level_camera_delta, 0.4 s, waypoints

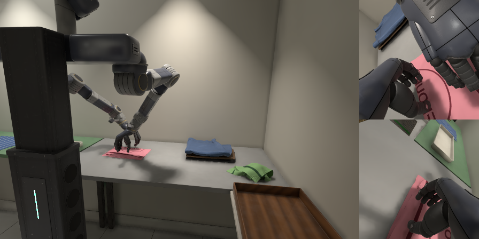R -333 435 1143, 0 100 0, -98 0 18, 46, tips 15 17 125, 21 77 125, 4 77 125, -13 78 122, -27 80 109. L -312 435 1261, 0 100 0, -98 0 18, 45, tips 15 -17 125, 21 -77 125, 4 -77 125, -13 -77 121, -28 -80 110. Base. Camera 1259, 0 21 98, 100 -2 0

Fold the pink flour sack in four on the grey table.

R497528500500501503501t500500500i500500500m500499500r500500500l500500500 L499528501500501498501t500500500i500501500m500500500r500500500l500500500 B500500500
